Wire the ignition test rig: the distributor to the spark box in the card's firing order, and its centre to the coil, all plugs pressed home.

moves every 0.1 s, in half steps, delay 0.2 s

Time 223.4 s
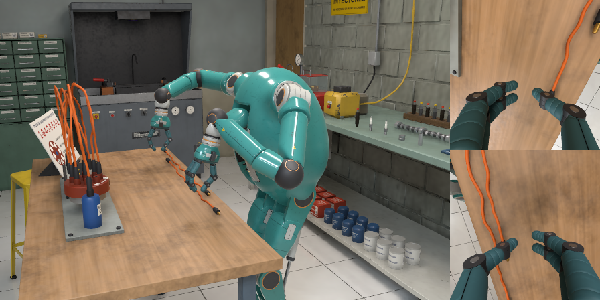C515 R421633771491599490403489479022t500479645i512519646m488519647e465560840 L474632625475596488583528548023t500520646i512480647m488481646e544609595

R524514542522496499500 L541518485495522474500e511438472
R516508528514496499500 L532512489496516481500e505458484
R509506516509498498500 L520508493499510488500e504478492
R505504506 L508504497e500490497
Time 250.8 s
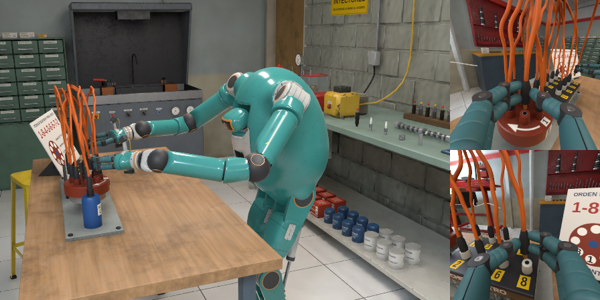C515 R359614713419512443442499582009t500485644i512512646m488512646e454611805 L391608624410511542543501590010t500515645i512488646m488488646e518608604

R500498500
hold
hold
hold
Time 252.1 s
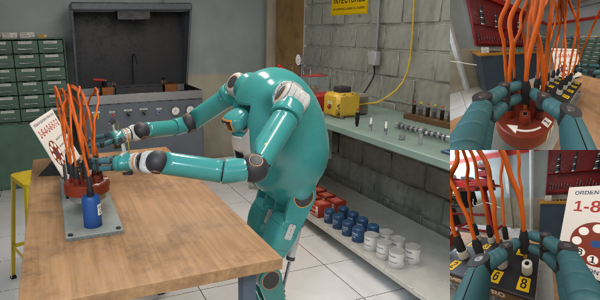C515 R358615713419512443442499582010t500485645i512512646m488512646e453611804 L390609624410511542542502591010t500515645i512488646m488488646e517608604

R496514495 L494516502
R496514495 L496514501
R497516500 L497516500
R500516500 L500518500
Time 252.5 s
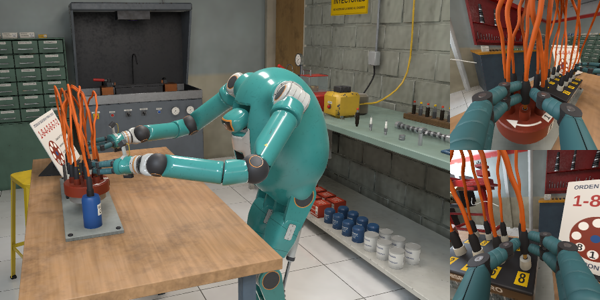C515 R358619713418512444443500582010t500485645i512512646m488512646e454613803 L390612625410513542543503590010t500515645i512488646m488488646e517610605

R501514502
R500510500502500499500t500521490i500482492m500484493 Lt500479490i500519491m500517492
Rt500523488i500480490m500482492 Lt500477488i500521490m500520490
Rt500526486i500478489m500480490 Lt500474486i500523489m500522489
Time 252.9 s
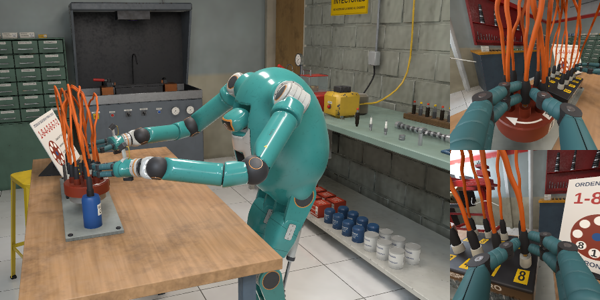C515 R358621713418511443443500582010t500485645i512512646m488512646e455615802 L390614625410512542542503590010t500515645i512488646m488488646e517611607

hold
hold
R498504501 L500504500
R498510501 L499510498
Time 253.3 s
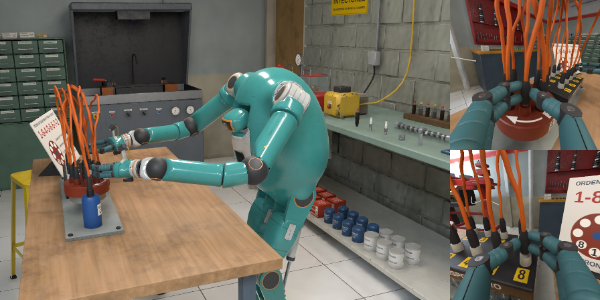C515 R358621713418512443443499582009t500485645i512512646m488512646e455615802 L390615625410512542542503590009t500515645i512488646m488488646e517611607

R498516501 L499516498
R498520501 L499522498
R498526501 L499526498
R498530501 L499528498
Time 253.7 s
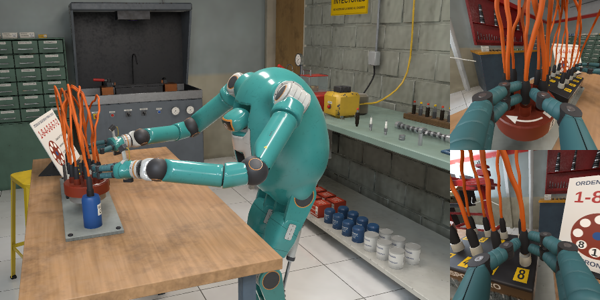C515 R358622713418511443443499582009t500485645i512512646m488512646e456616801 L390615625410511542542503590009t500515645i512488646m488489646e517612607

R498532501 L499530498
R498534501t500526485i500480490 L497534500
R498538501 L497536500t500473485i500522489m500521490
hold
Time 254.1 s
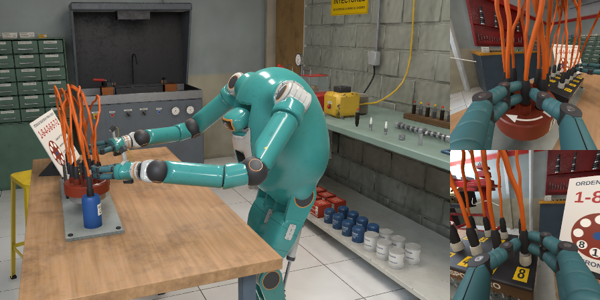C515 R358622713418510443443499582009t500485645i512512646m488512646e456617800 L390616625410511542542503591009t500515645i512488646m488488646e516613609

R497532502 L498526497
R498516501 L499510498e505488484
R498498501 L499492498
R498494501 L499488498
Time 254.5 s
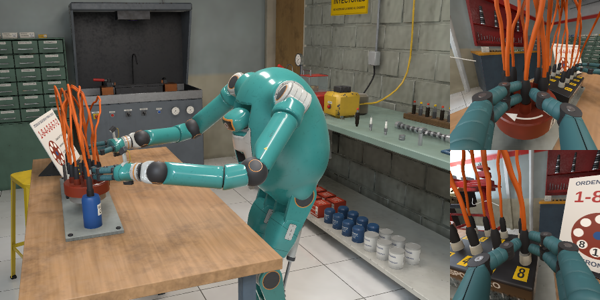C515 R358623713418510443443499582009t500486644i512513646m488512646e457617800 L390617625410511542542503591009t500514645i512488646m488488646e516613610

hold
R501500502 L502494499
R501506502t500520490i500483493m500484493 L502500499
Rt500517492i500485494m500486494
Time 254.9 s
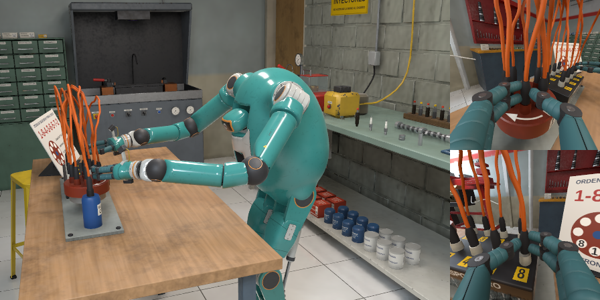C515 R358622713418512443443499582009t500486644i512513646m488512646e455616802 L390616625410513542543502590009t500515645i512488646m488488646e517611606

hold
hold
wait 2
R501510502
R502512503
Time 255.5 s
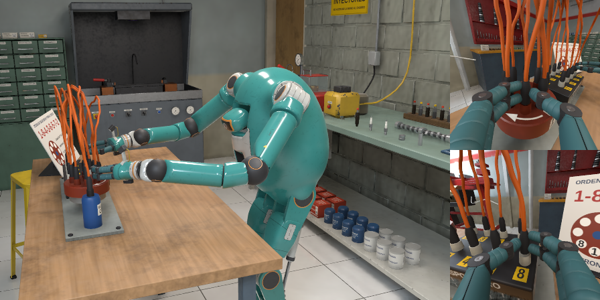C515 R358622713418512443443499582009t500486644i512513646m488512646e456616801 L390616625410513542543503590009t500515645i512488646m488488646e517611607

Rt500519491i500484493m500485494
Rt500522489i500482492m500483493
Rt500525486i500480490m500481491
Lt500475486i500521490m500520490
Rt500512494i500490496m500491496 Lt500487494i500510496m500510496
Rt500499500i500501500m500501500 Lt500501500i500500501m500500501
Rt500498500i500502500m500502500 Lt500501500i500498500m500498500
Rt500498500i500503500m500503500 L500502500t500502500i500497500m500497500
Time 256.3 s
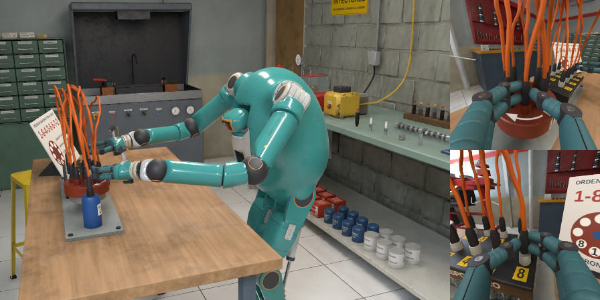C515 R358622713418511443443499582009t500486644i512513646m488512646e456616801 L390616625410513542542503590010t500515645i512488646m488488646e517611607

Rt500497500i500503500m500503500 Lt500503499i500496499m500496499
Rm500503500
Lt500502500i500498500m500498500
Ri500502500m500503500 Lt500500501i500497500m500497500
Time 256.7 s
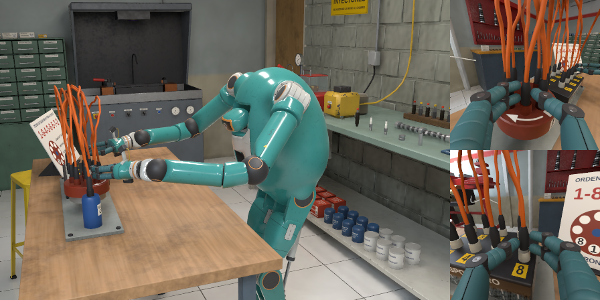C515 R358624714418512444443499582015t500482644i512516646m488514646e457616801 L390616625410512542542503591016t500518645i512485646m488485646e517611607

R511496504i500502500e501494514 L512500496t500500501m500497501
R527490517t500499501m500503501 L530492487
R550482530 L554484482500496500500
R571474539499502498500i500501500 L577478483499492498500t500501500
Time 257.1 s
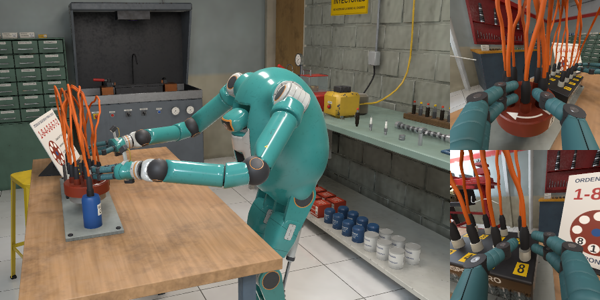C515 R360623714418512443443499582020t500481645i512518646m488518646e456616803 L392616624410513542542503591021t500520645i512481646m488482646e518611606

R565474534500504497500e543512545 L571482492500490497500
R540482520502504499500e528510521 L545488504500490497500
R522492509e516506511 L523498508500490497500e526458468
R516492508500504500500e509502508 L519498509500492497500e518462474
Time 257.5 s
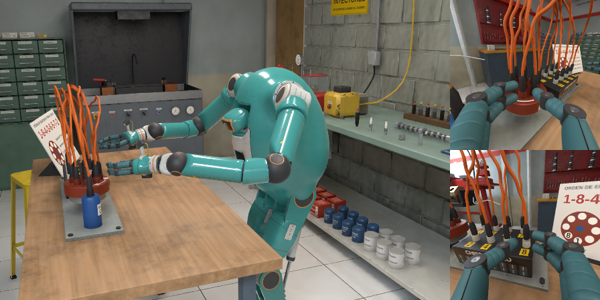C515 R373618722417513445445500583022t500480645i512519646m488519647e464617813 L406612621408514536536502593022t500521645i512481646m488481647e533607596

R519492506e509502508 L523496518502496499500e519484486
R522488506500502500500 L524490519503496500500e523528511
R520492507502502499500 L523496511502492499500e526562528
R518494507500504497500 L522498503500490500500e525562531
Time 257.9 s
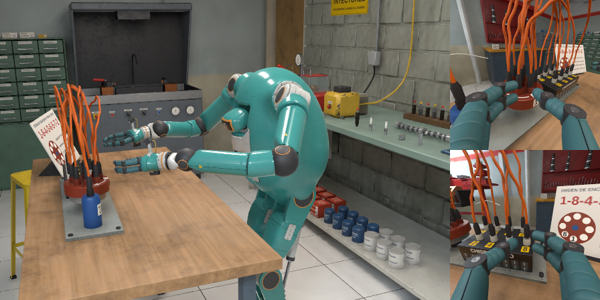C515 R377616724416514447446500584022t500480645i512519646m488519647e466617816 L411610624406515531531502595022t500521645i512481646m488481647e538599590

R525490507500504497500 L529496509499488498500e527568540
R548476514500506497500 L553490521500480497500e538598571
R568468524502510496500 L575488527501472494500e545608594
R563470521502510496500 L568486522499472496500e536582583
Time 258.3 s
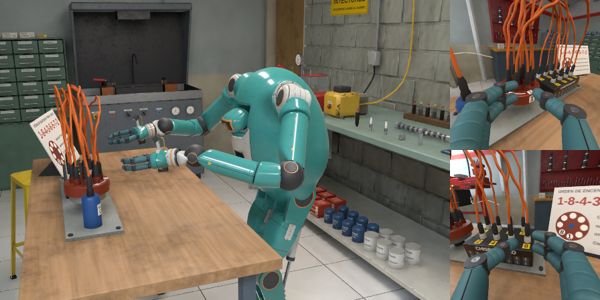C515 R382613725415515449449500586022t500480645i512519646m488519647e468617818 L417609626404516523523501597023t500521645i512481646m488481647e544613597

R545480514502506499500 L549488516500478497500e521550559
R520492507 L523498508
R504496502500502500500 L507498502500496500500
hold
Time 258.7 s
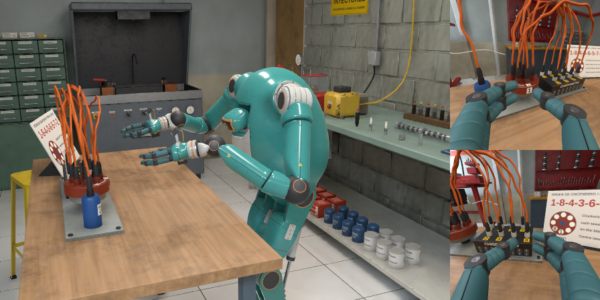C515 R394608730413518454454500589022t500480645i512519646m488519647e473617822 L430606630402518505505500600023t500521645i512481646m488481647e552631614

hold
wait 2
L498502501
R499496498
hold
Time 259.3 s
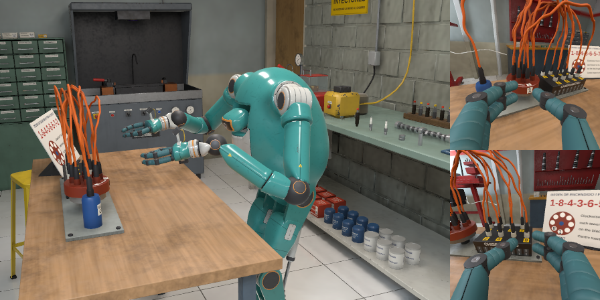C515 R394607730412518455454500589022t500480645i512519646m488519647e473617822 L430606630402518504504500600023t500521645i512481646m488481647e552632615

hold
hold
R481508494500496500500t500499500i500501500m500501500
R459516488498492501500
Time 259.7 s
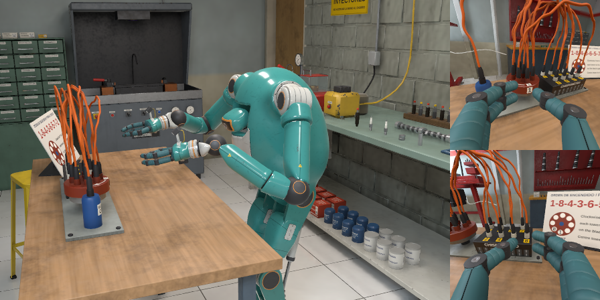C515 R394607730412518455454500589022t500480645i512519646m488519647e473617822 L430606630402518504504500600023t500521645i512481646m488481647e552632615

R433528480498488504500
R415536473498486504500e467492475
R411536471498486504500e459490468
R419532471498488504500e460492463
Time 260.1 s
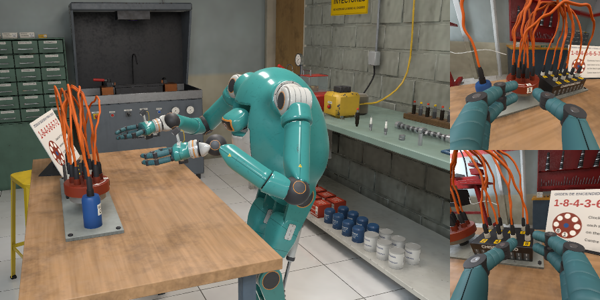C515 R385610727415516450450500586024t500479646i512520646m488520647e470617820 L430606630402518504504500600023t500521645i512481646m488481647e552632615

R435528469e463498457
R447520469e469500455
R461516474e477500462
R474508482
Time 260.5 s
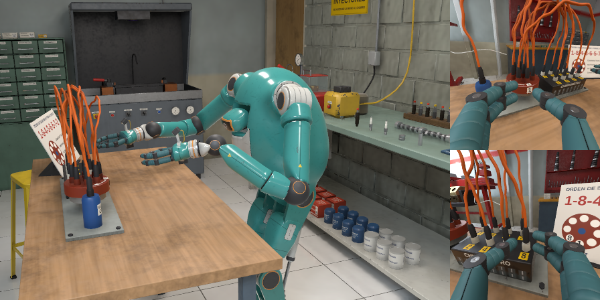C515 R368617720419513443443500582024t500479646i512520646m488520647e461615812 L430606630402518504504500600023t500521645i512481646m488481647e552632615

R487506490
hold
hold
hold
